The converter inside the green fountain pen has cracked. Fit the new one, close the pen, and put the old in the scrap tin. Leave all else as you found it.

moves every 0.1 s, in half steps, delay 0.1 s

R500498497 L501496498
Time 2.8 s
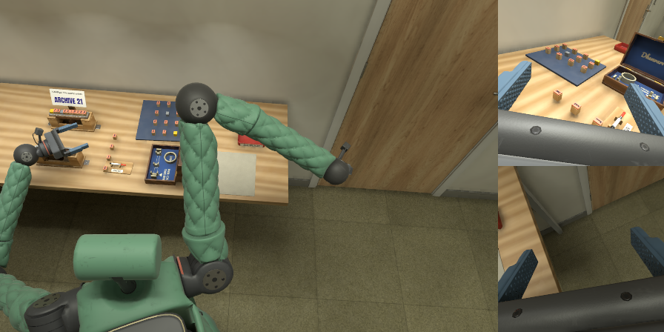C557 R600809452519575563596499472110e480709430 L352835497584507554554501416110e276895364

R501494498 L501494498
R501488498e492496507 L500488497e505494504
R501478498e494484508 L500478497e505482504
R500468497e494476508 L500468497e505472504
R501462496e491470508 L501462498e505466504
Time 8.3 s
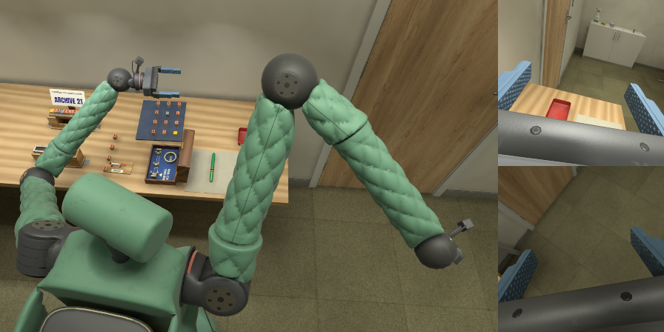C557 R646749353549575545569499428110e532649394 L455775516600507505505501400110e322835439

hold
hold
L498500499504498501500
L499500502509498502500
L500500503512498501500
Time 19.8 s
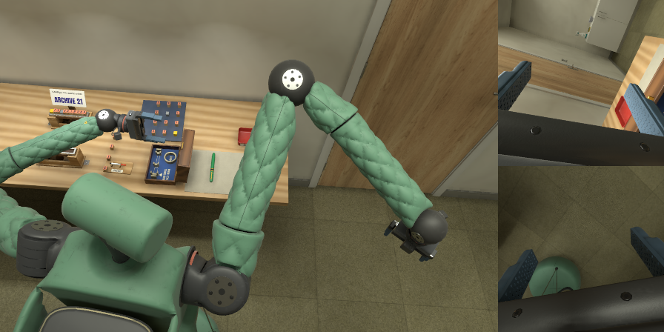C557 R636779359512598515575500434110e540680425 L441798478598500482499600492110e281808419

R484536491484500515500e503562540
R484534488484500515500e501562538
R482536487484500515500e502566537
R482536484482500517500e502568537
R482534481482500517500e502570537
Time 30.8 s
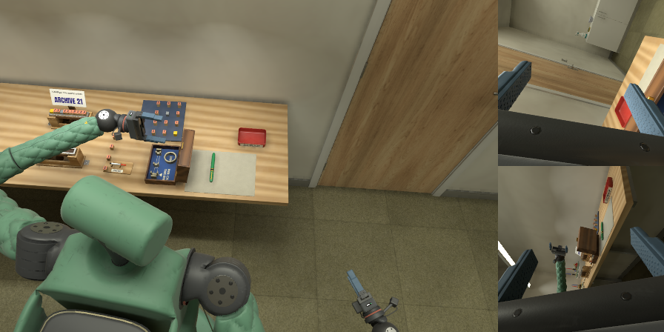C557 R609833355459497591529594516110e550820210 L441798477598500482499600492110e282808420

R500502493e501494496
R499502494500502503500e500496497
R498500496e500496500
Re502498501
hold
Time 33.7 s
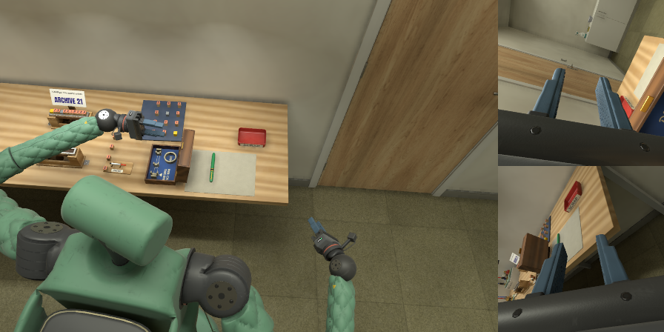C557 R580832406471532590571570498035e575832234 L441798477598500482498600492037e281808420

R428504576491498476500
R426506569490498477500 L500498497
R421506565490498477500
R422508557491498478500e531550611
R420510553492498481500e525548614
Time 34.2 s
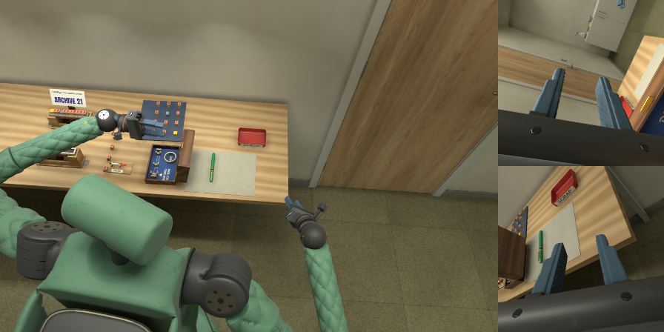C557 R561834428479546586585552493035e591839259 L441798478598500482498600492037e281808420

R420510550490498483500
R418512546490496483500
R416514545490496483500
R415512543492496484500
R416512542492496484500e476550622
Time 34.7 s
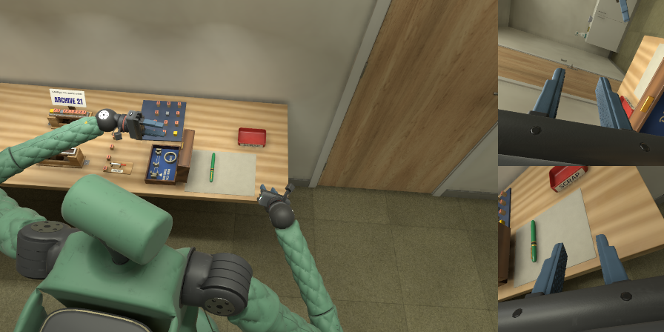C557 R538838442486556581593536491035e593854290 L441798477598500482498600492037e281808420

R418512539492496484500e486532622
R424510538494496485500e482528617
R438510533494496488500
R448506526494496491500
R453504522493496492500
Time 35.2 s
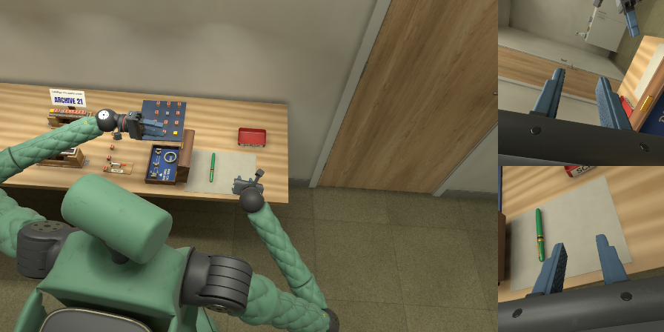C557 R517842454492563577597521492035e587864320 L441798478598500482498600492037e281808420

R456504522493498492500e478512573
R455506524496498492500e525470586
R458504526496498492500e564432601
R464504525494498491500e557428603
R464504525494496491500e531444596
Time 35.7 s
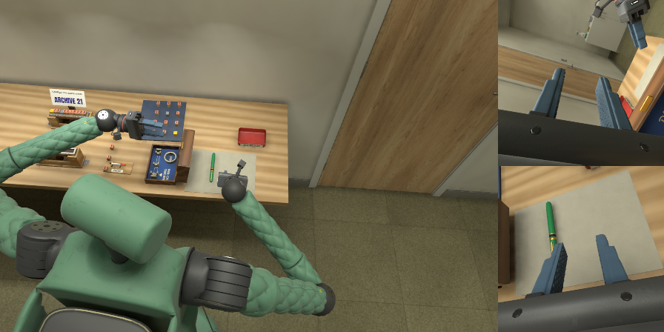C557 R504844461496567574599513494035e589860343 L441798478598500482498600492037e281808420

R461504526493496492500e509462587
R460504527493496492500e492474584
R455508534493496490500e481480588
R454518538493496490500e475480586
R467524530e489476562
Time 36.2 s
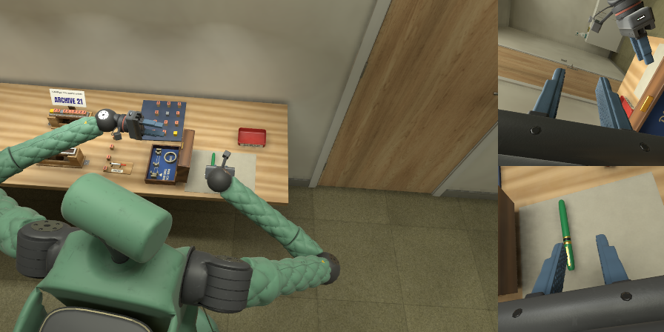C557 R493846469501572570600503496035e591850367 L441798477598500482498600492037e281808419

R488526516498500499500e509472532
R496518505e510478517
R500508500e507486510
hold
hold
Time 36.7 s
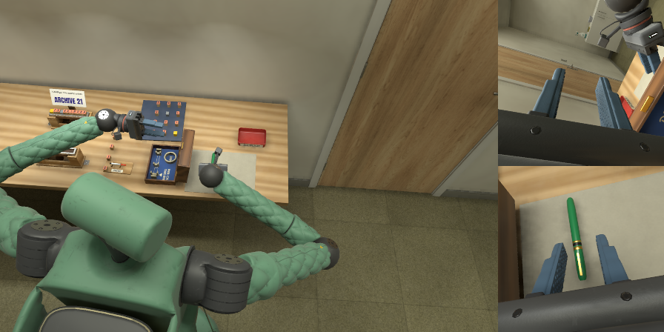C557 R488852475502573568600500497035e592844376 L441798477598500482498600492037e281808419

hold
hold
hold
R504496498
hold
R503498500
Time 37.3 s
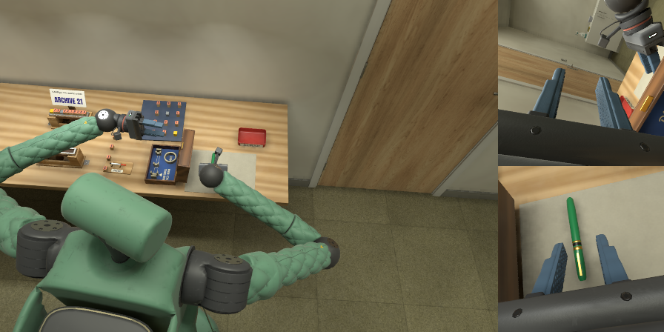C557 R488852475502573568600500497035e592844376 L441798478598500482498600492037e281808419

hold
hold
R500504500e502494507
R498512503e508484513
R492528507e516460529
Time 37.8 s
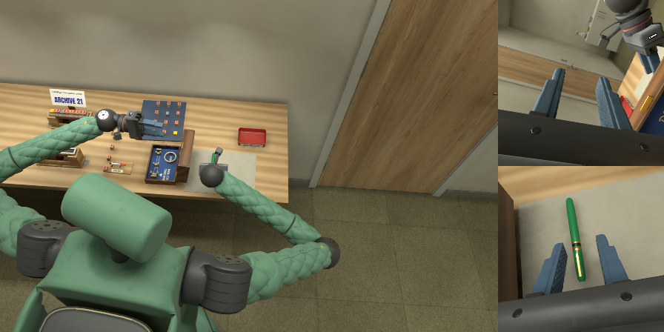C557 R488853475502573568600500497035e592844376 L441798478598500482498600492037e281808419

R489542512e524438545
R491550516e525424556
R492550514e519420562
R493542510e510428557
R494532508e501444548
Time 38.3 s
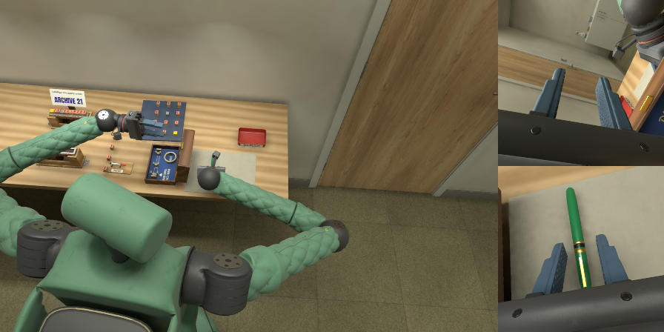C557 R486865479503573568600500496035e598827388 L441798478598500482498600492037e281808419

R498518503500502500500e498464533
R500508500e497480520
hold
hold
hold
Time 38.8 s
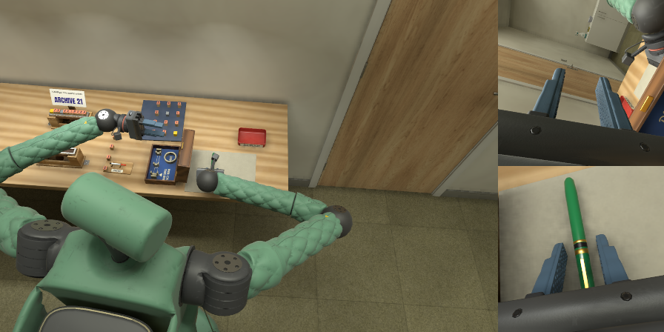C557 R485870480503573568600500495035e599818395 L441798477598500482498600492037e281808419

R498496499500500500464
hold
R501498498
hold
hold
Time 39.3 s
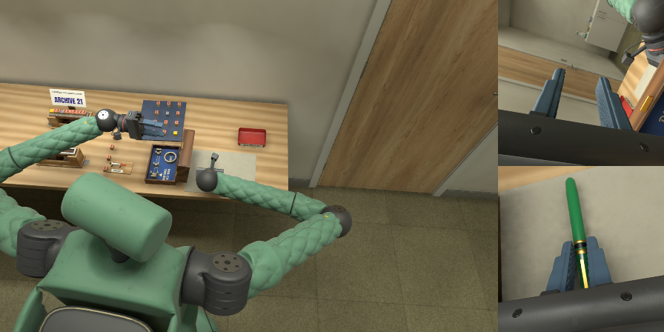C557 R485870481503573568600500495015e599818395 L441798478598500482498600492037e281808419

hold
R503490492 L511498496
R505480486 L523498492e525526514
R508462479 L552498487500502500500e549556524
R510446470499496502500 L580498483e568564539
R513438470494486498500 L594500481
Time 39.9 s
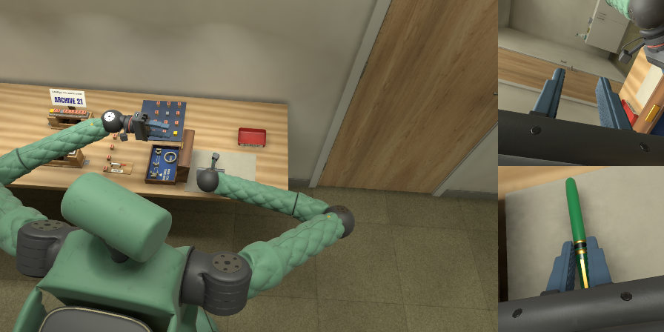C557 R486865477503573568600500496015e600816394 L449798476598500481498600492037e286813422

R514430475489474494500 L592498481
R516414482482454494500 L565498484
R516400485479438494500e558382483 L533498490502500501500
R518390486482428497500 L512496494
R515388486486424499500
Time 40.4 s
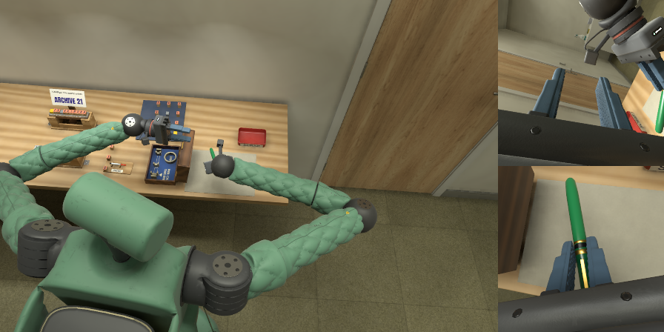C557 R490842472482582555593497535015e612796390 L467799473598500481498600492037e299819432

R517390488492426504500
R517392488497426508500
R518396489500430513500
R517396490507432518500 L501498498
R514402491511438518500 L502498497
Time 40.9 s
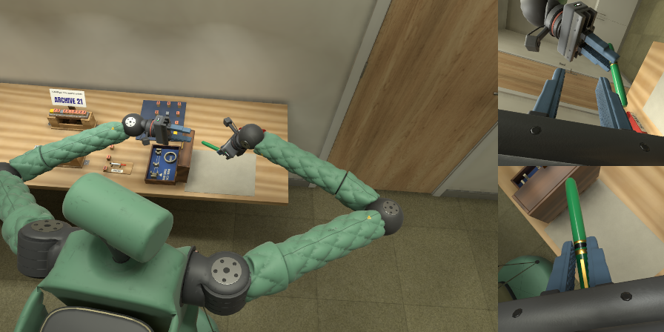C557 R495814468448581527549503587015e623774379 L467799473598501481498600492037e299819432

R512420491510452517500e504494491 L505498496
R508444493508466513500 L516498495
R504472495505482506500 L535498494
L550496490e542506534
R498498499 L558496486e547502538
